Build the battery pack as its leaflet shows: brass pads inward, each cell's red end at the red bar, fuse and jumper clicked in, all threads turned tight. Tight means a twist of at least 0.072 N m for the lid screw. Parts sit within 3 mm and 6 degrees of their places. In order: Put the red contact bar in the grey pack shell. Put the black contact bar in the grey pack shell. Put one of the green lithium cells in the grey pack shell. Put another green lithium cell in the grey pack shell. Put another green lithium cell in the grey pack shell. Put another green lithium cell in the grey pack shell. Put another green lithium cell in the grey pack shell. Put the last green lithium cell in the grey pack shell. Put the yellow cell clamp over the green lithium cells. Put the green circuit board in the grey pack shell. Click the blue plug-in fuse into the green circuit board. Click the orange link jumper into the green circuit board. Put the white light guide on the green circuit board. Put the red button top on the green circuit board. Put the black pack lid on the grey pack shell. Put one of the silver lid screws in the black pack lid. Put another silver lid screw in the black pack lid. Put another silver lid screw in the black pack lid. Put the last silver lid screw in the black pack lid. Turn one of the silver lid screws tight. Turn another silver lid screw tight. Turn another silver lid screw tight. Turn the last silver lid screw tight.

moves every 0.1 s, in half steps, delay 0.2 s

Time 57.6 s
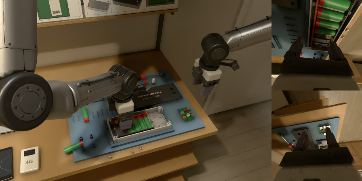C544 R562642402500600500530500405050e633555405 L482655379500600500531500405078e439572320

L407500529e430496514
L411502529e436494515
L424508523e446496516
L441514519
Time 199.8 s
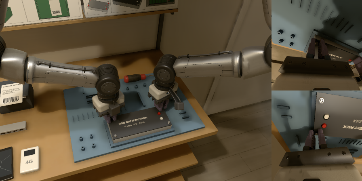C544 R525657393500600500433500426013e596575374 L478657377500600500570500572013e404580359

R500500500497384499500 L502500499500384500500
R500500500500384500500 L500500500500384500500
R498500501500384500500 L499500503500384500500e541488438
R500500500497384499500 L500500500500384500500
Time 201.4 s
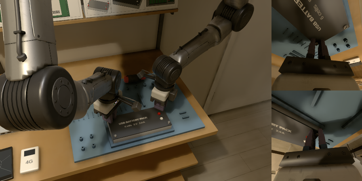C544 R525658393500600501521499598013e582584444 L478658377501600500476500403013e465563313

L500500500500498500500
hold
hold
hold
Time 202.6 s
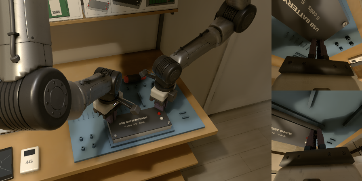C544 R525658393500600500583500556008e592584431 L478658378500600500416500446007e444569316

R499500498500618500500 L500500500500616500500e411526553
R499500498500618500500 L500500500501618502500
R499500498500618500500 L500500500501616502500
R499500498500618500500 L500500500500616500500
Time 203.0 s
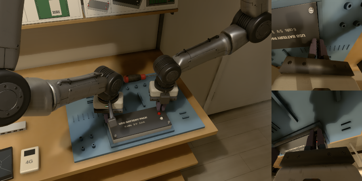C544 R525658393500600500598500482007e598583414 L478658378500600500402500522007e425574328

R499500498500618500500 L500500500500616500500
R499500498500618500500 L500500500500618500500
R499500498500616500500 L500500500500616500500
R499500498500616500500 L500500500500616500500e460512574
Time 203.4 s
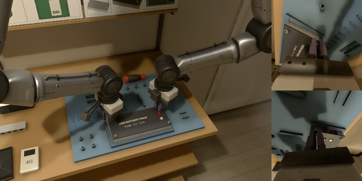C544 R525658393500600500547500412007e600581396 L478658378500600500456500590007e413578342

R499500498500618500500 L500500500500616500500
R499500498500618500500 L500500500500616500500
R499500498500616500500 L500500500501616502500
R499500498500618500500e459472415 L500500500501616502500
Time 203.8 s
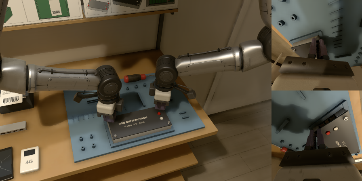C544 R525658393500600500451500413007e596576376 L478658378500600500552500585007e405580358

R499500498500618500500 L500500500500616500500
R499500498500618500500 L500500500500616500500
R499500498500618500500 L500500500500618500500
R498500501500616500500 L500500500500618500500
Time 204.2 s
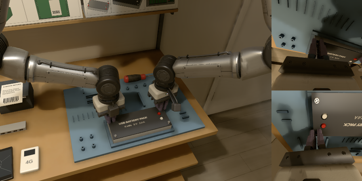C544 R525658393500600500401500484007e585569357 L478658377500600501599500513008e402581374

R498500501500618500500e408462436 L501500502499618498500
R500500500502606499500 L501500502498604501500
R500500500502562499500 L501500502500562500500
R500500500500520500500
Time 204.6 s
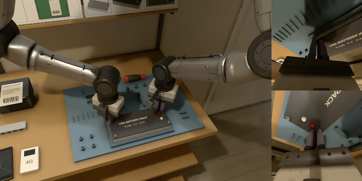C544 R525658393500600500424500565007e566561343 L478658377500600500574500433008e404580392

L502500499500502500500
R502500499500500500500
R502500499500500500510 L502500499500500500510
R502500499500500500506 L502500499500500500505
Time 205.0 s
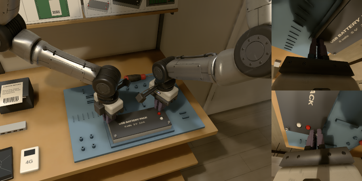C544 R525658393500600500430500571007e563560342 L478658378500600500568500426008e404580394

hold
hold
hold
hold
hold
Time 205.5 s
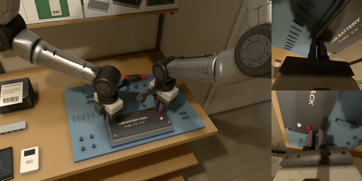C544 R525658393500600500430500571013e563560342 L478658378500600500568501427008e404580394

hold
hold
R498500501
R498498501500500500507 L499498503500500500508
R500488500 L498490501
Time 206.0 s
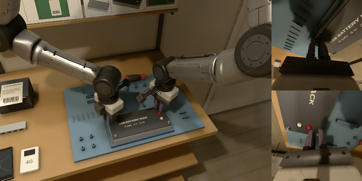C544 R525658393500600500430500571013e563560342 L478658377500600500568500427013e404580394

R500482500 L500482500
R500488500
R500496500 L500496500
hold
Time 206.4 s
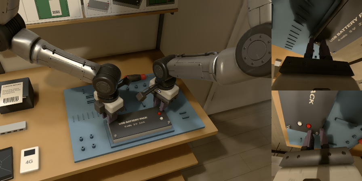C544 R525655393500600500430500571020e563559341 L478655377500600500568500426021e403580394

hold
hold
R500502500500480500480 L500500500500480500479
R500502500500456500500 L500502500500456500500
R502502499500430500500e566528536 L502504499500430500500
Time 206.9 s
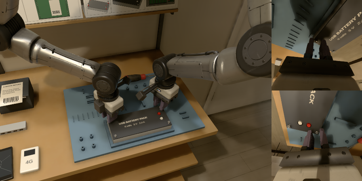C544 R525655393500600500426500567020e565559342 L478655378500600500572500431021e403580393

R501502502500412500500 L501504502500410500500
R501504502500402500500 L501502502500402500500
R501506502500404500500 L498504501502406499500
R502508499500440500500 L497508499502440499500
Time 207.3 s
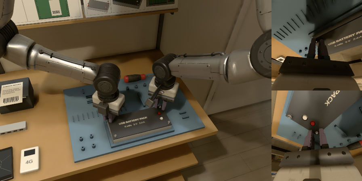C544 R525656393500600500402500520009e580566351 L478656378500600500597500478002e402581379

R502510499498480501500 L497512499
R498512501 L498512501500498500500
R499514503 L500514500
R499520503e499510510 L500520500
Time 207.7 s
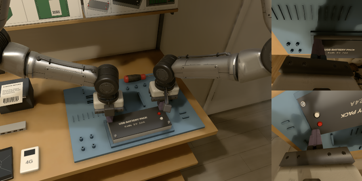C544 R525657393500600500401500483000e585569357 L478657378500600500599500514000e402580373

R499524503500504500500e497512509 L500524500500504500500
R499524503500518500500e484506498 L500524500500518500500e507508522
R499524503500536500500 L500524500500536500500
R499524503500554500500 L500526500500554500500
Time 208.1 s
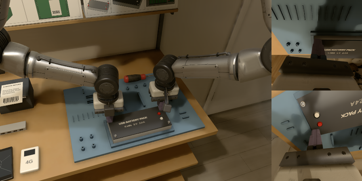C544 R525657393500600500401500488000e585569357 L478657378500600500600500509000e402580375

R499524503503566501500 L500526500500566500500
R501526502503572501500 L500526500500572500500
R501526502500574500500 L500526500501574502500
R501524502500574500500e437490476 L498526501501574502500
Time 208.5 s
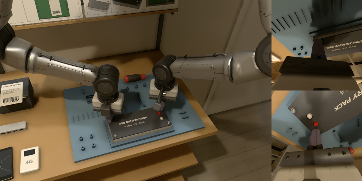C544 R525657393500600500405500532000e575564348 L478657377500600500594500465000e402580385

R501522502500568500500 L498522501500570500500
R502512503500544500500 L498512501500544500500
R502500503500518500520 L498500501500518500520
R502492503 L497492502
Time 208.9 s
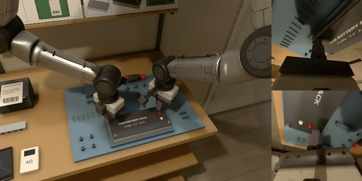C544 R525657393500600500428500570000e564560342 L478657377500600500569500428000e404580395

R501486502 L498486501
hold
hold
hold
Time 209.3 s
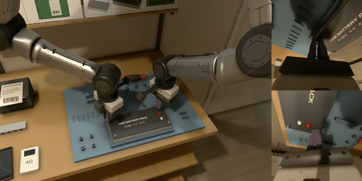C544 R525655393500600500430500571006e564559341 L478655378500600500568500426017e403580395

hold
R500500500 L500500500
hold
hold
hold
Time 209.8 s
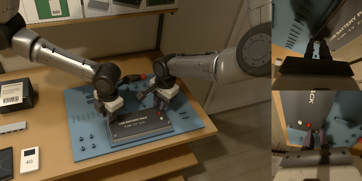C544 R525655393500600500430500571020e564559341 L478655378500600500568500426020e403580395

R501502497500478500500 L501502497500478500500
R501502494500454500500 L501502494500452500500
R503500491500428500500 L503500491500428500500
R504500488500408500500e585528547 L505500490500408500500
R504502488500398500500 L506502487500398500500
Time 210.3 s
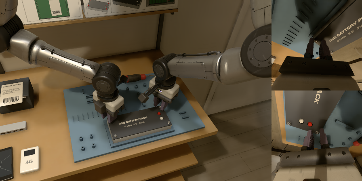C544 R525655392500600500410500545020e572561344 L478655377500600500588500453020e402580387

R507502488500394500500 L504502488500394500500
R504500488498394501500 L504500488500394500500
R504500488498392501500 L504500488502392499500
R504502488500392500500 L504500488502392499500
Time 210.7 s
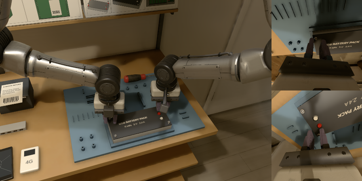C544 R526655389500600500403500477020e590568358 L479655374500600500598500520020e403580369

R505502485500394500500e545528580 L503500486500392500500
R503500486500394500500 L504500488500394500500
R505500490500394500500 L505500490500394500500
R504500488497394499500 L506500487500394500500
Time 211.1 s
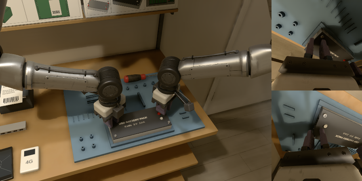C544 R527655386500600501461501408020e600574375 L480655371500600500542500591020e406579352

R503502486497392499500 L505500485500392500500e531486434
R503502486500394500500 L504500488500392500500e534484438
R504500488500394500500 L504500488500392500500e540480436
R506500487499392498500 L504500488500394500500
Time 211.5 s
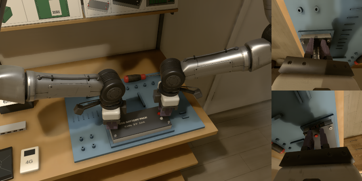C544 R528655383500600501540500408020e603578391 L481655368500600500462500593020e413576337

R504500488498392501500 L504500488500394500500
R502500489498394501500 L504502488501394502500
R503500486500392500500 L506500487501392502500
R505500485500394500500 L506500487500392500500e562470445
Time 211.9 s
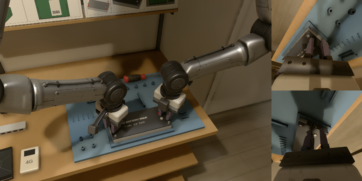C544 R529655380500600500595500468020e602581405 L482655366500600500407500535020e424570322

R503500486500392500500 L504500488502392499500
R502500489499392498500 L502500489502394499500
R504500488499394498500 L506498487500394500500
R504500488500398500500 L504498488500398500500e587462465
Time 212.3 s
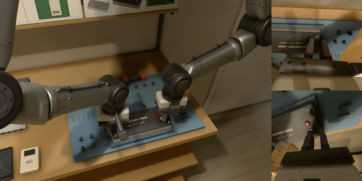C544 R530655377500600500588500548020e596584418 L482655363500600500410501456020e439563310

R503500491500404500500 L505500490500404500500e584464475
R501500490497420499500 L502500492500420500500e573470484
R502500492499438498500 L502500492500438500500
R501500494500458500500 L501500494501458502500
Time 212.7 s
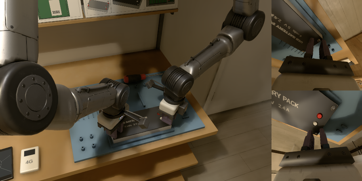C544 R530655375500600500535500594020e588586429 L483655360500600500462500408020e457555304

R501500497500474500500 L502500496501474502500
R500500500500488500500 L500500500500488500500
L500500500
hold
